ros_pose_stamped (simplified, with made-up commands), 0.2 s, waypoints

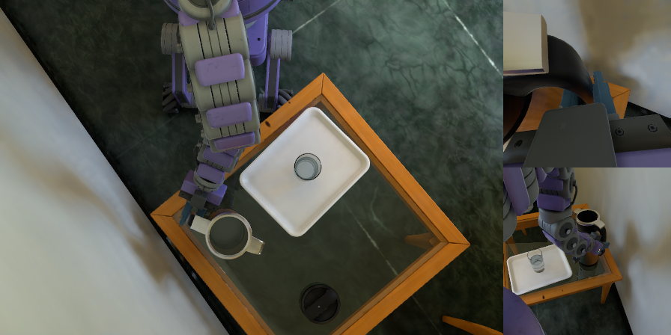R 618 -43 601, 72 -32 -61, -34 -94 9, 19. Base. Camera 630 116 2187, -9 -1 -100, -6 100 -1
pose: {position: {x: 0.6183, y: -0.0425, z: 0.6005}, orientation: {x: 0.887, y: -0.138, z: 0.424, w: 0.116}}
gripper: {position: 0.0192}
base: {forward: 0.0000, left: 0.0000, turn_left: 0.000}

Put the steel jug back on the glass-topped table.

pose: {position: {x: 0.6124, y: -0.0546, z: 0.5898}, orientation: {x: 0.885, y: -0.154, z: 0.431, w: 0.086}}
gripper: {position: 0.0000}
base: {forward: -0.0010, left: 0.0000, turn_left: 0.000}
